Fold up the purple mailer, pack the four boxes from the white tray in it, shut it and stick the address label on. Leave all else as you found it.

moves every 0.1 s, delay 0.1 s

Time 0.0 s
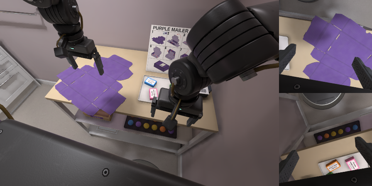C554 R523595298500600500404500529110e582519310 L444584346500600500404500528110e394487318 E517554

hold
B500500502
B500500506
B500500513
B500500521
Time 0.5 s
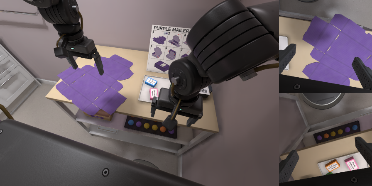C554 R523595298500600500404500529110e581518310 L444584346500600500404500528110e394487318 E517554

B500500528
B500500535
R499500500 L499500499 B500500541
L499500499 B500500547
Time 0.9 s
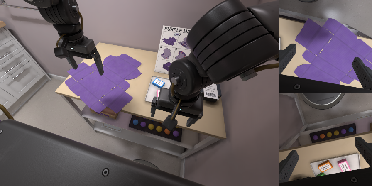C554 R523595298500600500404500529110e583519308 L444584346500600500404500528110e396487319 E517554

B500500552
B500500557
L499500500 B500500563
B500500568
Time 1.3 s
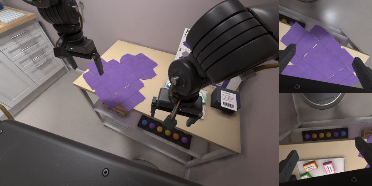C554 R523595298500600500404500529110e581519310 L444584345500600500404500528110e394487317 E517554

B500500573
B500500575
B500500580
L500499499 B500500583
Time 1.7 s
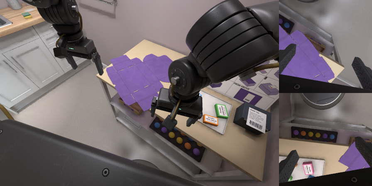C554 R523595298500600500404500529110e584519307 L444584346500600500404500528110e397487320 E517554

R499500500 L499499499 B500500584
B500500586
B500500589
L500500499 B500500589
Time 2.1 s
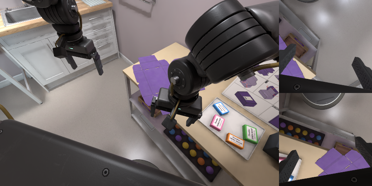C554 R523595298500600500404500529110e584519307 L444584345500600500404500528110e397487320 E517554

R500499499 B500500589
B500500590
B500500588
B500500588
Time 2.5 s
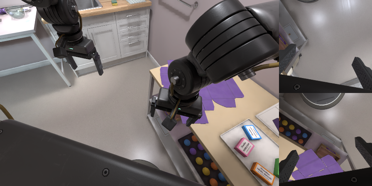C554 R523595298500600500404500528110e581518310 L444584345500600500404500528110e394487317 E517554

B500500584
B500500582
B500500579
B500500576
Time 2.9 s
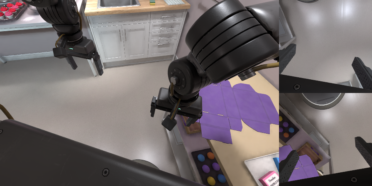C554 R523595298500600500404500529110e581518310 L444584345500600500404500528110e394487317 E517554

B500500571
B500500568
B500500562
L501500500 B500500556
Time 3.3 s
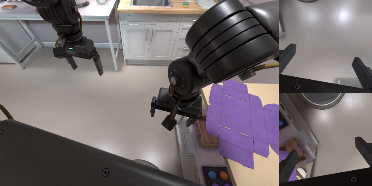C554 R523595298500600500404500529110e582518310 L444584345500600500404500528110e394487317 E517554

B500500551
B500500545
B500500539
R501500499 L501499500 B500500533
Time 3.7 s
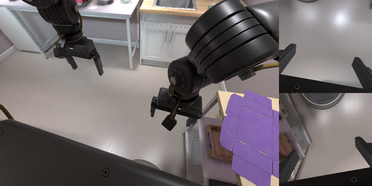C554 R523595298500600500404500529110e581518310 L444584345500600500404500528110e394487317 E517554

B500500526
B500500519
R501500500 L502500500 B500500512
R502500500 B500500506
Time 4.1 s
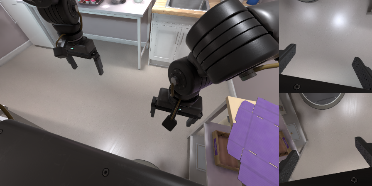C554 R523595298500600500404500528110e582518309 L444584346500600500404500528110e395487318 E517554

B504500502
B513500500
B523500499
B533500499
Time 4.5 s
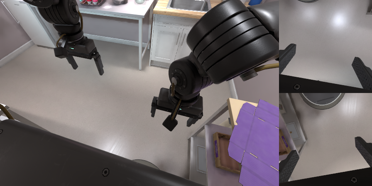C554 R523595298500600501404500529110e582519310 L445583346500600501404500528110e394487318 E517554

B542500500
B550500500
B557500500
R500500500 B564500501
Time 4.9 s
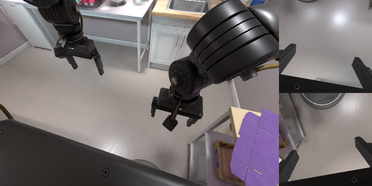C554 R523595298500600500404500529110e582519310 L444584346500600500404500528110e395487318 E517554

B567500501
B571500501
B572500501
B572500501
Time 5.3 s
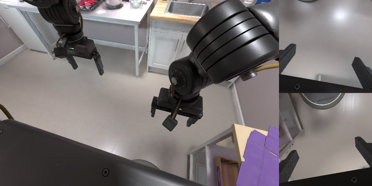C554 R523595298500600500404500529110e582519310 L444584346500600500404500528110e394487317 E517554

B570500501
B568500500
B563500501
B556500500
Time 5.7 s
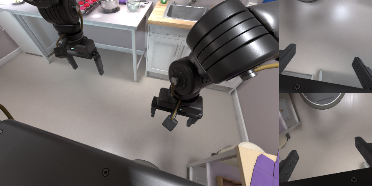C554 R523595297500600500404500529110e582518309 L444584345500600500404500528110e394487317 E517554

B549500501
B541500500
B532500500
B523500500
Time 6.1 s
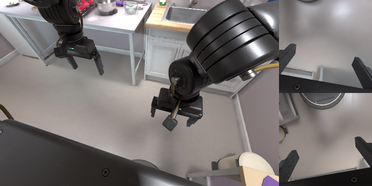C554 R523595297500600500404500529110e582519309 L444584345500600500404500528110e394487317 E517554

B512500500
B504500499
B500500494
B499500488
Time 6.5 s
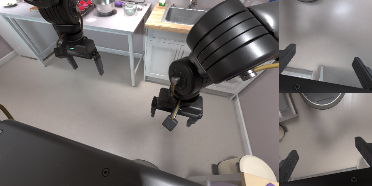C554 R523595298500600500404500529110e582519310 L444584346500600500404500528110e395487318 E517554

B499500480
B500500474
L502500502 B500500467
B500500461
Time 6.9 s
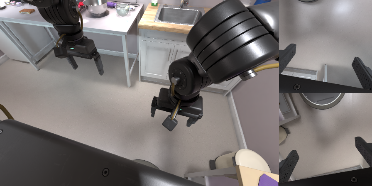C554 R523595298500600500404500529110e581519311 L444584346500600500404500528110e393487316 E517554

B500500455
B500500450
R501500499 L501500500 B500500445
B500500439
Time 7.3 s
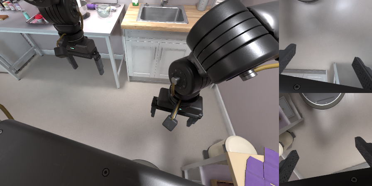C554 R523595298500600500404500529110e580519312 L445584346500600500404500528110e393487316 E517554

R501500500 L501500500 B500500433
B500500430
L501499499 B500500426
B500500422
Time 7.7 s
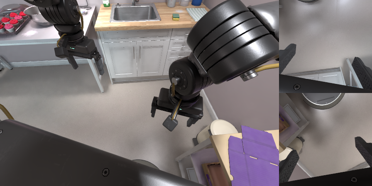C554 R523595297500600500404500529110e582519310 L445584346500600500404500528110e395487318 E517554

L501500500 B500500419
B500500416
B500500414
R501500499 B500500412
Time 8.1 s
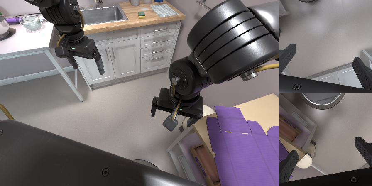C554 R523595297500600500404500529110e579519312 L445584346500600500404500528110e392487315 E517554

B500500412
B500500411
B500500411
B500500411
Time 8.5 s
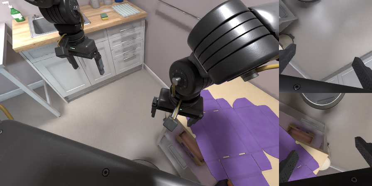C554 R524595297500600500404500529110e582519310 L445584346500600500404500528110e395487318 E517554

B500500411
B500500413
B500500415
B500500418
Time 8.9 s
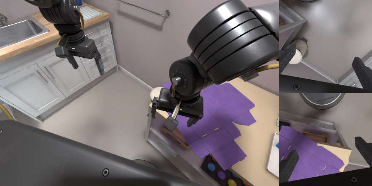C554 R524595297500600500404500529110e579519312 L445584346500600500404500528110e392487315 E517554

B500500420
B500500424
B500500429
B500500433
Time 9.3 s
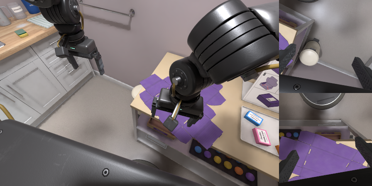C554 R524595297500600500404500529110e582519310 L445584346500600500404500528110e395487318 E517554

B500500437
B500500442
R499500500 B500500447
B500500453
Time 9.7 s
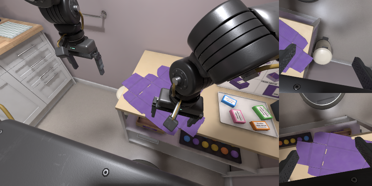C554 R524595297500600500404500529110e582519310 L445584346500600500404500528110e395487318 E517554

L499500499 B500500459
B500500464
B500500472
B500500478
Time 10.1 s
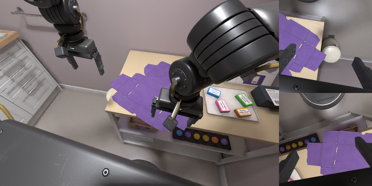C554 R523595298500600500404500529110e582519310 L445584346500600500404500528110e395487318 E517554

B500500485
R499499500 L498500500 B500500491
hold
hold
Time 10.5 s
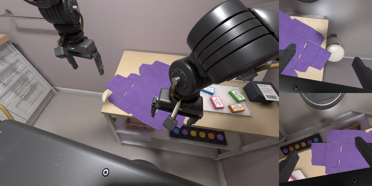C554 R523595298500600500404500529110e582518310 L444584346500600500404500528110e394487318 E517554

R499500500
hold
hold
hold
R500502500 L500502500
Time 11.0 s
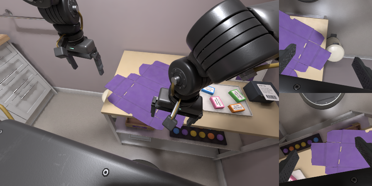C554 R523595298500600500404500529110e582519310 L444584346500600500404500528110e394487318 E517554

R500508500e500508500 L500508500e500508500
R500517500e500517500 L500517500e500517500
R500524500e500524500 L500524500e500524500
R500527500e500526501 L500527500e500525501
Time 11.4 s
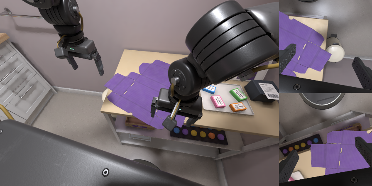C554 R523596298500600500404500529110e582518310 L444584346500600500404500528110e394486318 E517554

R500526500e500526501 L500526500e500525501
R500521500e500522499 L500521499e500523499
R500512500e501513498 L500512500e499515497
hold
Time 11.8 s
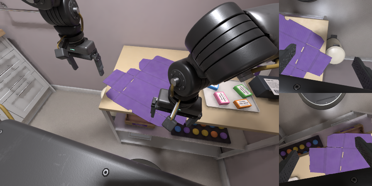C554 R523595298500600500404500528110e582519310 L444584346500600500404500528110e394487318 E517554

hold
hold
hold
R500500500
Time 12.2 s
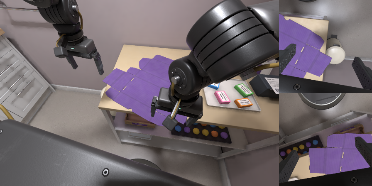C554 R523595298500600500404500529110e582518310 L444584346500600500404500528110e394487318 E517554

E496499
E477494
E450488
E427482
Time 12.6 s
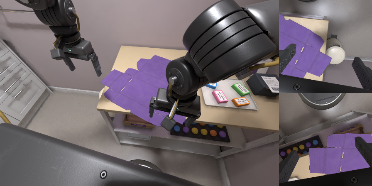C553 R521595299500600500403500524110e579518313 L440584343500600500403500524110e391487313 E514553

E424482
E443486
hold
hold
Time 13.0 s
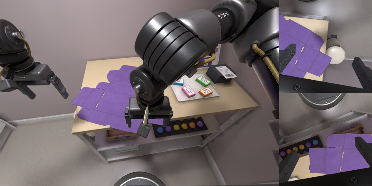C549 R501596302500600500400500495110e552519332 L411585321500600500400500495110e373488278 E497549

hold
hold
hold
hold
R501501501500509500496e502490497 L494501499503504502491e492506497
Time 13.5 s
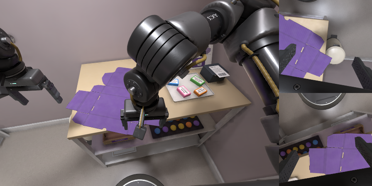C549 R500596302500600500400500494110e551520333 L410585320500600500400500493110e373488276 E496549

R501502502500519500489e504479493 L486502498506509504477e484511492
R501502503500530500500e506470488 L478503497509514505500e478513486
R501502503500536500483e505469487 L473503496511516506466
R502503503500541500500 L468504496513519507500
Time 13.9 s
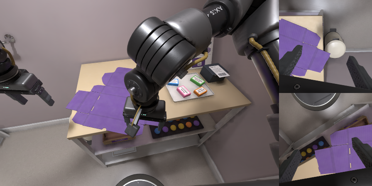C549 R501598303500600500404500527091e552510330 L402586319495599511401494509073e365492271 E496549

R502503504500544501492e504493497 L465505496515521507475
R502504505500546501500e504501500 L463505497516523506500
R502503505500546500492 L462504497517524505475
R502504504500543500500 L464504496517523504500
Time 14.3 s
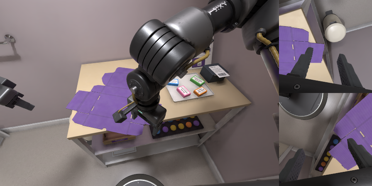C549 R501599304500600500436500577075e554509329 L388588317494594533408482535034e350505254 E496549

R501503503500540500500 L466504495517521503500e459583442
R501503502500530500500 L477504497513516502500e474567456
R501501502500516500500 Le491527476
R502501501 Le504485490
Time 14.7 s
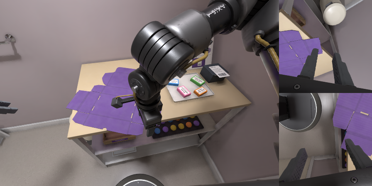C549 R502600306500600500472500596075e555510330 L380589317501587550418472550029e340529238 E496549

L502499501e509467493
R502500500 Le511465494
Le512464493
Le515462495
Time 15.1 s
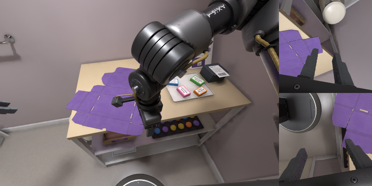C549 R502600306500600500472500596075e554510330 L379589317500587549418472550029e341520235 E496549

Le517461496
Le519461499
Le521461501
R501500500500503500492 L498499499501502500482e520467499
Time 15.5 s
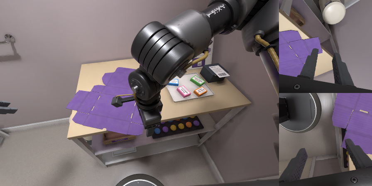C549 R502600306500600500472500596075e554510330 L379589317500587549418472550029e350501235 E496549

R500502501500517500500 L486501498507509499500e505495474
R501503503500533500483 L474502496514518498478e491523449
R501504504500543500500 L467503495518523497500e484541438
R500503503500546500492 L467504495519524497495e488541448
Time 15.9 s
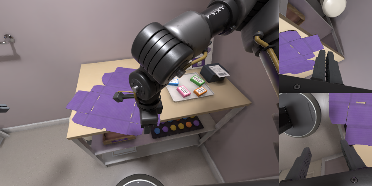C549 R502601306500600500499500600058e554511330 L373589316509581558426467558003e351501226 E496549

R502504504500546500500 L476507503520523500500e489538468
R504504506500546500492e500491495 L486508513522521504500
R504504507500546500500e501488495 L500510526524516509500
R502504505500545500492e500493497 L509512533525512512500
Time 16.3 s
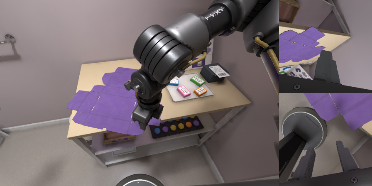C549 R503602308500600500557500582042e556511330 L365592318528563572445449566000e346516212 E496549

R502504504500546500500 L517513538524510514500
R502504504500546500492 L520514539521510516500
R503504505500546500500 L526516538511511518500
R503504505500545500492 L529517532500511519500
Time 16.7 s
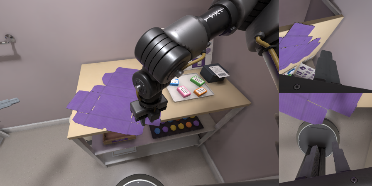C549 R504604310500600500594500535026e557510330 L371597333529545584467422553000e340531219 E496549

R503504505500544500500 L528515521489510517500
R502503504500542500493e502502501 L523512510482508515500
R502503503500539500500e501501500 L518509504478506513500
R502503503500537500500 L515509501477505512500
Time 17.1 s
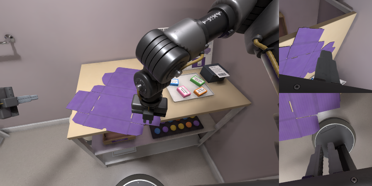C549 R505605312500600500598500478011e558512331 L381603340528563572491427567000e337545232 E496549

R502503504500535500500 L513508501478504510500
R502503504500530500500 L511506501481503509500
R501502503500525500500 L510505501484503508500e512514554
R501502501500522500503 L510505500486503507500e511497545
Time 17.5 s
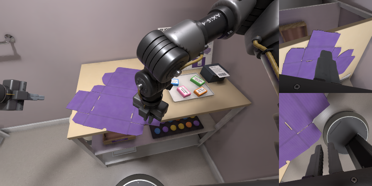C549 R505607313500600500577500436011e559513331 L386606340522584550505448585000e340562257 E496549

R501501501500521500497 L510504499487503507500e509479538
R501502502500522500500 L510504499486502507500e509466536
R502502502500524500500 L510504500485503508500e512460536
R502502502500525500500 L510503501485503508500e516459537
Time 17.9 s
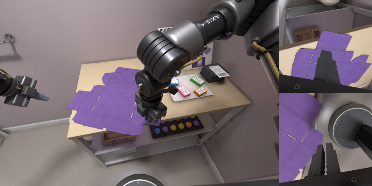C549 R506607314500600500558500418006e559514332 L390607341516592535511463592000e343555268 E496549

R502502503500528500500 L512506500483503508500e522459541
R502503504500535500500 L516512498480504510500e532460550
R502506504500541500494 L520517498479504511500e539464554
R502514504500541500500 L522522497484504509500e535476544
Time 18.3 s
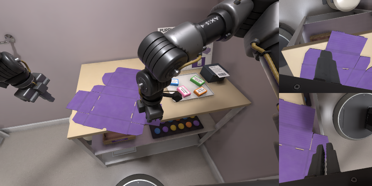C549 R506608315500600500513500401006e560516333 L396611341505600509520491598000e355536289 E496549

R502523504500536500500 L521524497490502505500e527486531
R501531502500522500500 L516523496e516493517
R500529500500510500500 L511518496e509496509
R499519499
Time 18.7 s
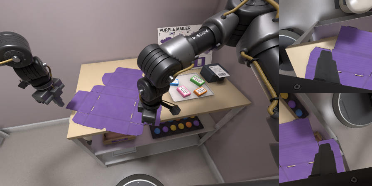C549 R507617316500600500480500402000e559522335 L402619339500600500522500598000e362533297 E496549

hold
hold
L501500500
R500501500 L501501500
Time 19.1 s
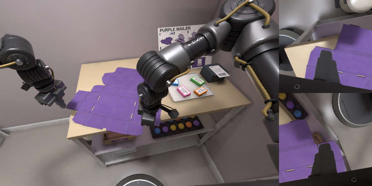C549 R507620316500600500478500402000e558526336 L403620339500600500522500598000e362532298 E496549

R499513502 L502513500e503503504
R498529505500499500500 L503529499500499500500e504511507
R498539505 L503540499
R498540503 L502541500
